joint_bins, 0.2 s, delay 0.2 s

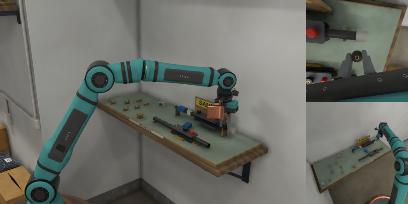R joints 52 25 73 0 77 130, 589 -682 106, 6 -6 -100, -4 -100 6, 23. Camera -777 -1100 710, 81 48 -33, 51 -86 0

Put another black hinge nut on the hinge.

121 114 148 126 119 108 1
